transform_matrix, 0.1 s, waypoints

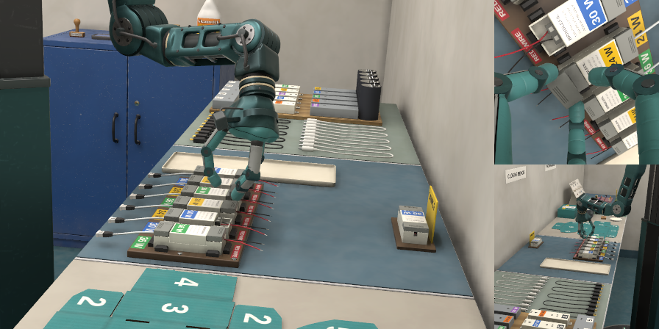R 172 -347 84, -21 15 -97, 11 99 13, 40, tips 0 -31 152, 20 11 150, -27 15 152. Base. Camera -401 -1351 462, 49 82 -28, 86 -50 5
matrix: -0.972 0.107 -0.211 0.172 0.076 0.985 0.152 -0.347 0.224 0.132 -0.966 0.084; gripper: 0.040; thumb: 0.000 -0.031 0.152; index: 0.020 0.011 0.150; middle: -0.027 0.015 0.152
base: 0.000 0.000 0.000

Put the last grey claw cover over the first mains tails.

matrix: -0.970 0.127 -0.208 0.129 0.096 0.984 0.151 -0.380 0.224 0.127 -0.966 0.064; gripper: 0.025; thumb: 0.000 -0.026 0.150; index: 0.019 0.012 0.150; middle: -0.020 0.012 0.149
base: 0.001 0.000 0.000
